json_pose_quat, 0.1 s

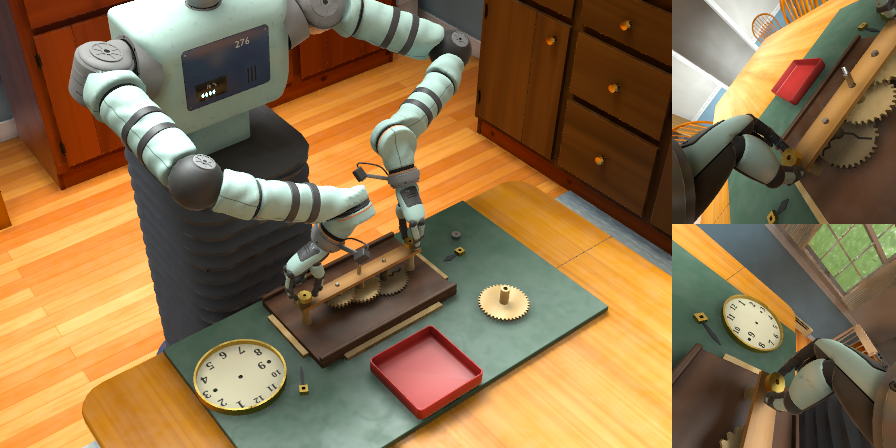R 414 -60 104, 0 0 -100, -35 -94 1, 16, tips 12 19 104, 13 57 106, 6 38 53. L 414 196 103, -1 1 -100, -98 17 1, 15, tips 14 -20 105, 12 -59 105, 5 -38 53. Base. Camera 1453 -682 1264, -64 43 -63, 58 81 -3
{"right": {"position": [0.414, -0.060, 0.104], "rotation": [0.003, 0.984, -0.178, -0.001], "gripper": 0.016, "thumb": [0.012, 0.019, 0.104], "index": [0.013, 0.057, 0.106], "middle": [0.006, 0.038, 0.053]}, "left": {"position": [0.414, 0.196, 0.103], "rotation": [0.001, 0.643, -0.766, -0.004], "gripper": 0.015, "thumb": [0.014, -0.020, 0.105], "index": [0.012, -0.059, 0.105], "middle": [0.005, -0.038, 0.053]}, "base": [0.000, 0.000, 0.000]}

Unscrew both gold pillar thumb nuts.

{"right": {"position": [0.414, -0.059, 0.105], "rotation": [0.000, 0.922, -0.387, 0.001], "gripper": 0.020, "thumb": [0.012, 0.017, 0.104], "index": [0.012, 0.061, 0.106], "middle": [0.005, 0.037, 0.054]}, "left": {"position": [0.414, 0.197, 0.104], "rotation": [0.005, 0.458, -0.889, -0.004], "gripper": 0.019, "thumb": [0.013, -0.018, 0.105], "index": [0.012, -0.061, 0.105]}}
